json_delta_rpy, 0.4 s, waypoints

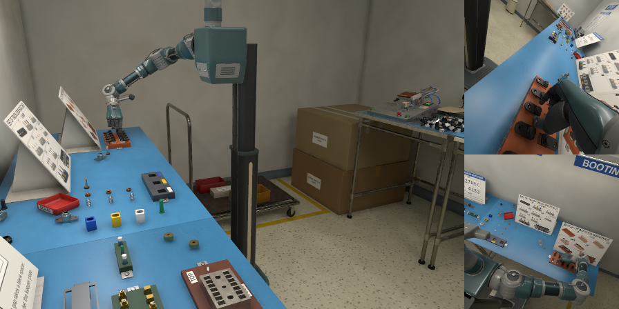R 425 -401 949, -1 4 -100, 1 100 4, 16, tips 15 25 124, 15 69 126, 6 44 68, -10 41 60, -22 40 55. Base. Camera 575 1431 1389, -37 -88 -30, -92 39 1

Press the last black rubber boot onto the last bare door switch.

{"arm": {"position": {"x": -0.2, "y": 0.1, "z": 9.0}, "rotation": {"roll": -1.0, "pitch": 0.0, "yaw": 0.0}, "thumb": {"thumb_x": 0.1, "thumb_y": -0.6, "thumb_z": 0.0}, "index": {"index_x": 0.0, "index_y": 0.3, "index_z": -0.1}, "middle": {"middle_x": 0.0, "middle_y": -1.0, "middle_z": 4.0}, "ring": {"ring_x": 0.0, "ring_y": -0.1, "ring_z": 3.9}, "little": {"little_x": 0.0, "little_y": 0.0, "little_z": 3.0}}}
